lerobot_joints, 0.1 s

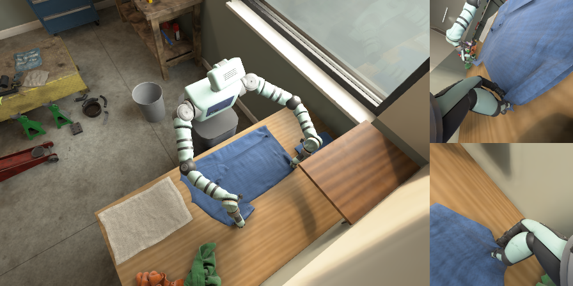R joints 73 41 -39 58 67 -74 46, 736 -257 33, 0 0 -100, 100 0 0, 0, tips 13 27 104, 18 39 104, 4 37 104. L joints 73 56 -54 65 -91 76 78, 642 239 28, 23 0 -97, 0 100 0, 0, tips 17 -38 103, 20 -51 104, 4 -33 102. Torso joints 167. Base. Camera 832 -514 1342, -40 28 -88, 53 85 3
{"right_j1.pos": 72.6, "right_j2.pos": 41.4, "right_j3.pos": -39.1, "right_j4.pos": 58.1, "right_j5.pos": 67.4, "right_j6.pos": -73.7, "right_j7.pos": 46.3, "right_grip.pos": 0, "right_thumb_x.pos": 12.7, "right_thumb_y.pos": 27.5, "right_thumb_z.pos": 103.9, "right_index_x.pos": 18.1, "right_index_y.pos": 38.8, "right_index_z.pos": 104.4, "right_middle_x.pos": 3.8, "right_middle_y.pos": 36.7, "right_middle_z.pos": 103.9, "left_j1.pos": 72.5, "left_j2.pos": 55.9, "left_j3.pos": -53.7, "left_j4.pos": 65.0, "left_j5.pos": -91.0, "left_j6.pos": 76.3, "left_j7.pos": 78.2, "left_grip.pos": 0, "left_thumb_x.pos": 16.6, "left_thumb_y.pos": -38.3, "left_thumb_z.pos": 102.8, "left_index_x.pos": 19.6, "left_index_y.pos": -50.8, "left_index_z.pos": 103.5, "left_middle_x.pos": 4.1, "left_middle_y.pos": -32.5, "left_middle_z.pos": 102.3, "t1.pos": 166.9, "forward.pos": 0.0, "left.pos": 0.0, "turn_left.pos": 0.0}

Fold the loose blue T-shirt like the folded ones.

{"right_j1.pos": 72.7, "right_j2.pos": 41.5, "right_j3.pos": -39.0, "right_j4.pos": 58.6, "right_j5.pos": 67.6, "right_j6.pos": -74.2, "right_j7.pos": 46.7, "right_grip.pos": 0, "right_thumb_x.pos": 18.7, "right_thumb_y.pos": 69.5, "right_thumb_z.pos": 77.9, "right_index_x.pos": 12.8, "right_index_y.pos": 11.7, "right_index_z.pos": 85.3, "right_middle_x.pos": 4.9, "right_middle_y.pos": 23.3, "right_middle_z.pos": 95.6, "left_j1.pos": 72.2, "left_j2.pos": 56.3, "left_j3.pos": -53.4, "left_j4.pos": 66.1, "left_j5.pos": -91.1, "left_j6.pos": 75.5, "left_j7.pos": 78.8, "left_grip.pos": 0, "left_thumb_x.pos": 19.8, "left_thumb_y.pos": -72.8, "left_thumb_z.pos": 76.9, "left_index_x.pos": 16.3, "left_index_y.pos": -29.6, "left_index_z.pos": 93.4, "left_middle_x.pos": 5.0, "left_middle_y.pos": -24.2, "left_middle_z.pos": 95.7, "t1.pos": 166.9, "forward.pos": 0.1, "left.pos": 0.0, "turn_left.pos": 0.0}
